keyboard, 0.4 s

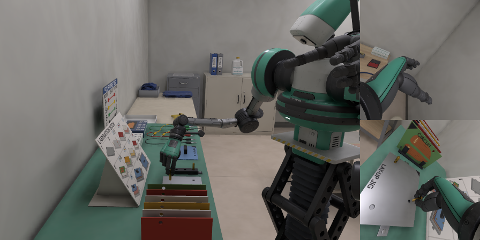R -29 551 1187, -15 99 -2, -22 -6 -97, 1, tips 15 37 124, 24 52 125, 6 54 125, -10 42 58, -22 41 52. L 206 38 484, -93 29 -24, -22 8 97, 96, tips 15 12 123, 21 -106 124, 4 -106 125, -13 -107 122, -28 -104 102. Base. Camera 623, 0 26 96, 100 -2 0

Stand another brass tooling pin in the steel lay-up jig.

R> d1 f7 x1
